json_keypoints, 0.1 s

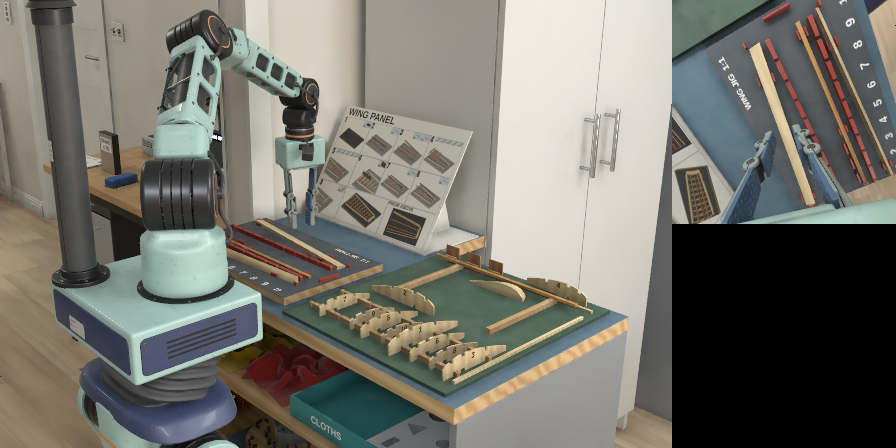R 533 346 92, 0 0 -100, -98 20 0, 31. Base. Camera -592 -1081 701, 62 72 -33, 76 -65 -1
{"arm": {"points": [532.4, 345.7, 212.0, 557.6, 341.2, 92.1, 507.7, 351.2, 92.0]}, "base": [0.0, 0.0, 0.000]}

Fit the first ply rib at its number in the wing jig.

{"arm": {"points": [520.7, 297.0, 220.7, 539.9, 291.2, 100.6, 500.8, 303.4, 100.8]}, "base": [0.1, 0.0, 0.000]}
